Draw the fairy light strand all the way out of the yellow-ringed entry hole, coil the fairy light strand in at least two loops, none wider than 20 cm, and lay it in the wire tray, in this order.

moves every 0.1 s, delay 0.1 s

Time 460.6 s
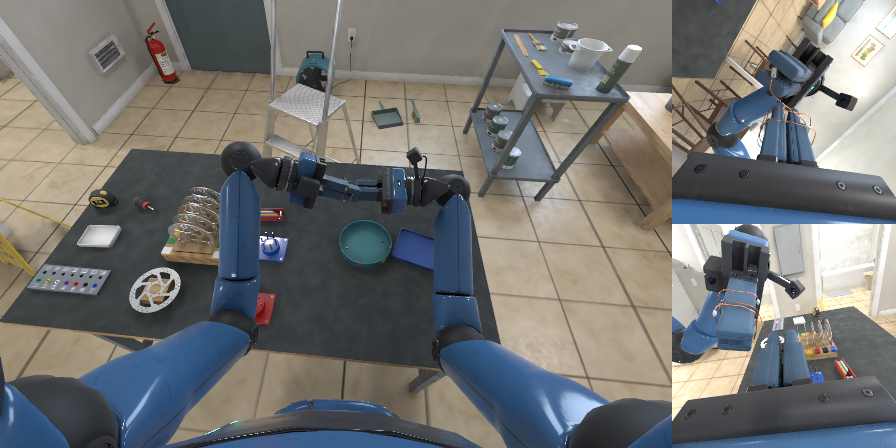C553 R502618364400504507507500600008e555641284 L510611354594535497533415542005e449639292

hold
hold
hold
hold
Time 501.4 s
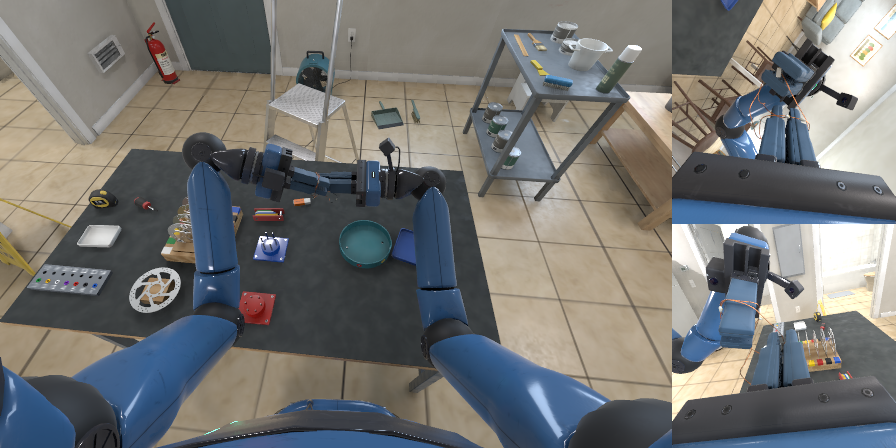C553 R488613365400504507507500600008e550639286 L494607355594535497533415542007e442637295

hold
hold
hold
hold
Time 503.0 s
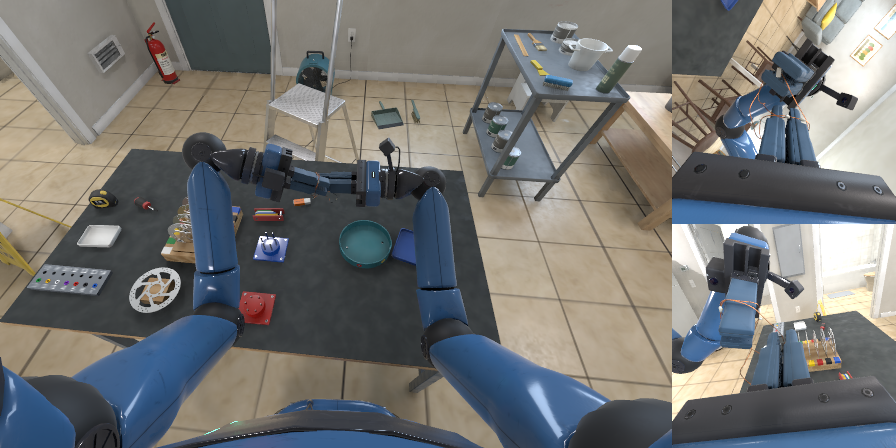C553 R488613365400504507507500600008e550639286 L494607355594535497533415542007e442637295

hold
hold
hold
hold
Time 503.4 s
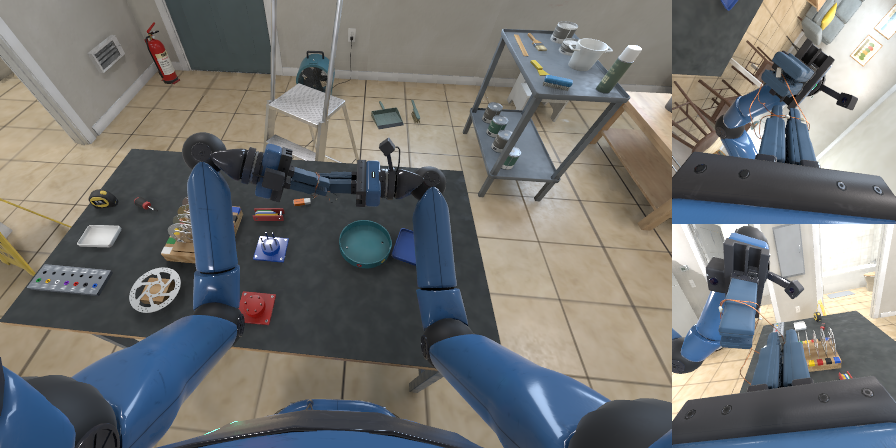C553 R488613365400504507507500600008e550639286 L494607355594535497533415542007e442637295

hold
hold
hold
hold
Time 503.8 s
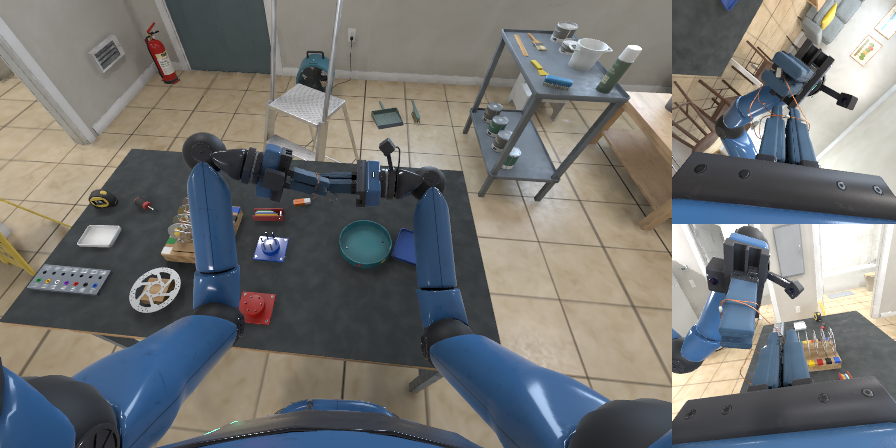C553 R488613365400504507507500600008e550639286 L494607355594535497533415542007e442637295

hold
hold
hold
hold
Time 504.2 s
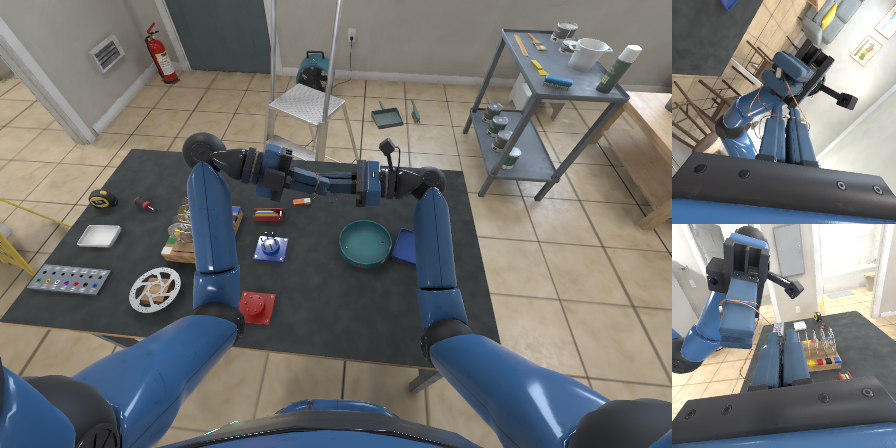C553 R488613365400504507507500600008e550639286 L494607355594535497533415542007e442637295

hold
hold
hold
hold
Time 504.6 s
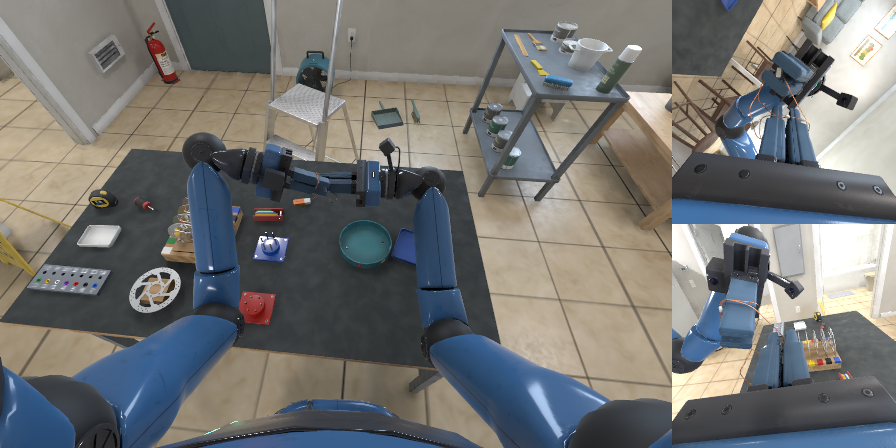C553 R488613365400504507507500600008e550639286 L494607355594535497533415542007e442637295

hold
hold
hold
hold
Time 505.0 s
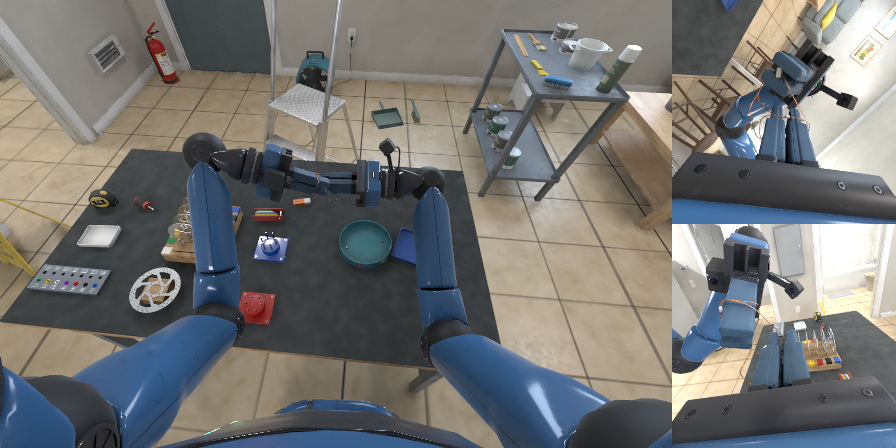C553 R488613365400504507507500600008e550639286 L494607355594535497533415542007e442637295

hold
hold
hold
hold
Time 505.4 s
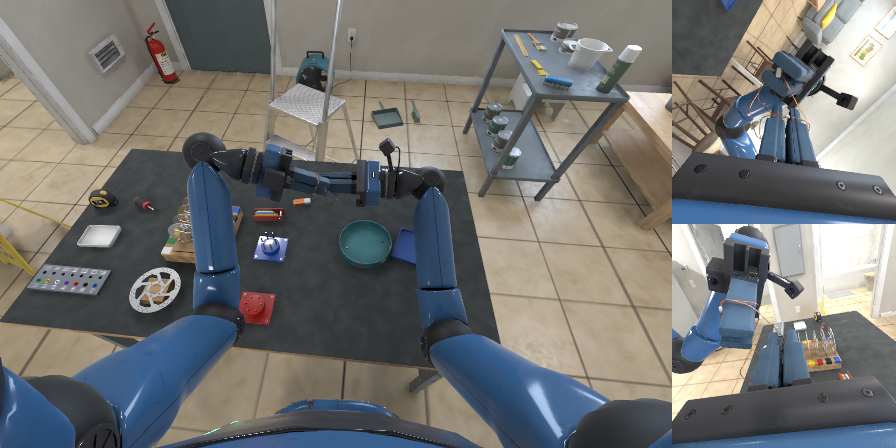C553 R488613365400504507507500600008e550639286 L494607355594535497533415542007e442637295

hold
hold
hold
hold
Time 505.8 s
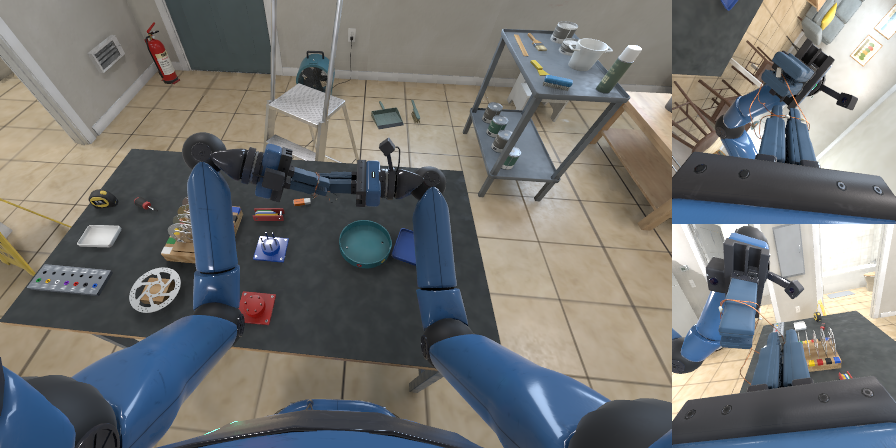C553 R488613365400504507507500600008e550639286 L494607355594535497533415542007e442637295

hold
hold
hold
hold
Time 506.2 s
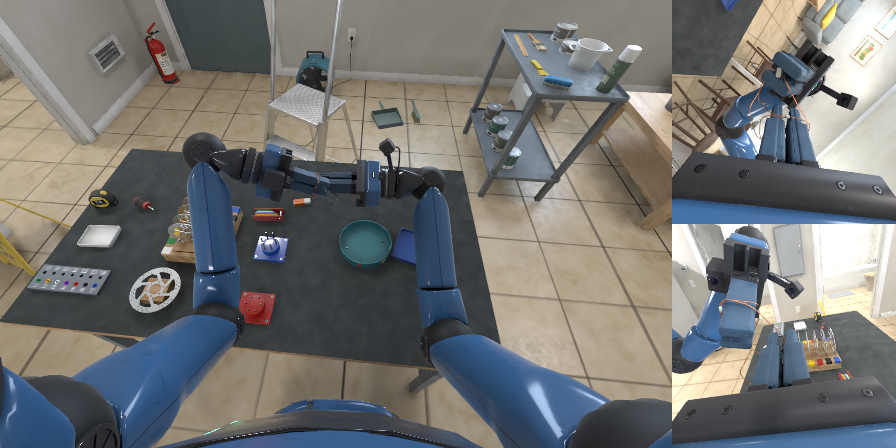C553 R488613365400504507507500600008e550639286 L494607355594535497533415542007e442637295

hold
hold
hold
hold
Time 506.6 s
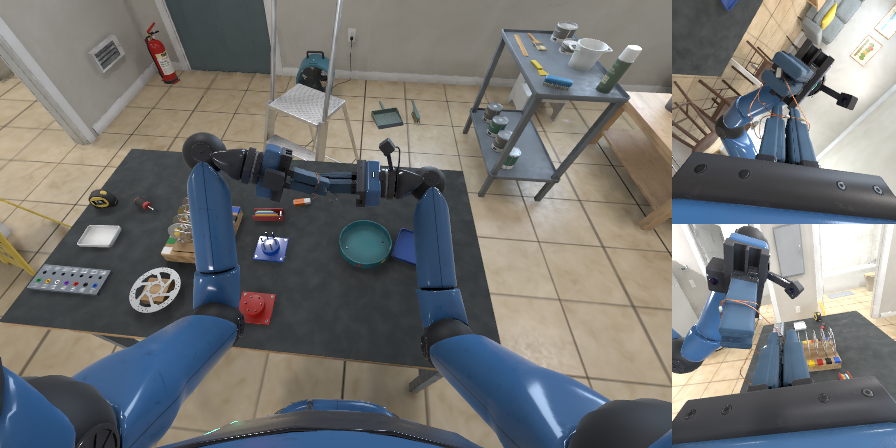C553 R488613365400504507507500600008e550639286 L494607355594535497533415542007e442637295

hold
hold
hold
hold
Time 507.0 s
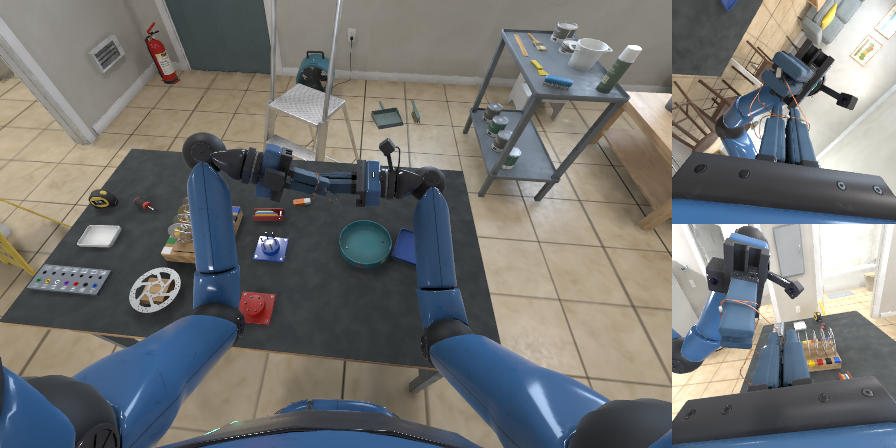C553 R488613365400504507507500600008e550639286 L494607355594535497533415542007e442637295

hold
hold
hold
hold
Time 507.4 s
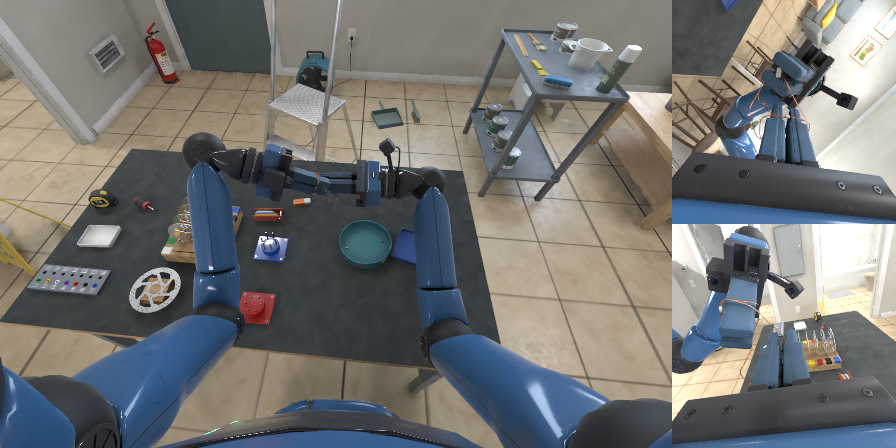C553 R488613365400504507507500600008e550639286 L494607355594535497533415542007e442637295

hold
hold
hold
hold
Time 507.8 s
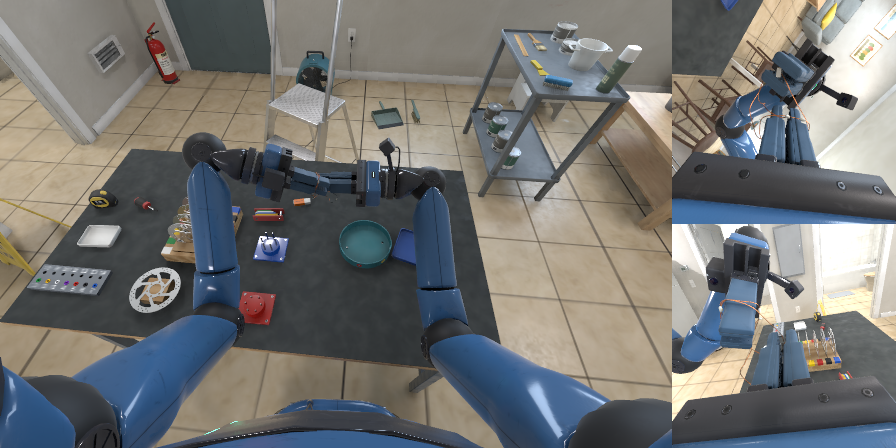C553 R488613365400504507507500600008e550639286 L494607355594535497533415542007e442637295

hold
hold
hold
hold
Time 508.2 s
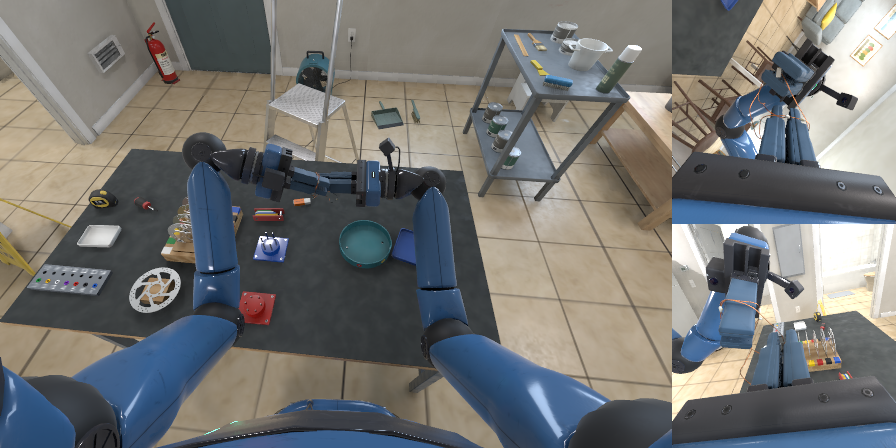C553 R488613365400504507507500600008e550639286 L494607355594535497533415542007e442637295

hold
hold
hold
hold
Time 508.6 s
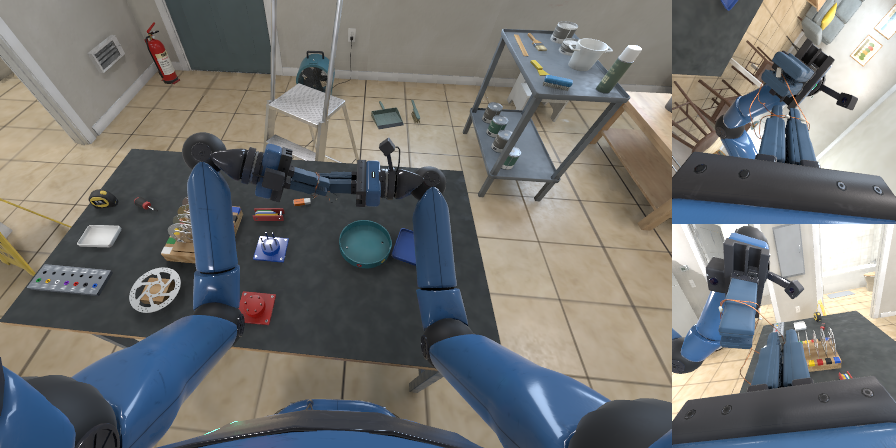C553 R488613365400504507507500600008e550639286 L494607355594535497533415542007e442637295

hold
hold
hold
hold
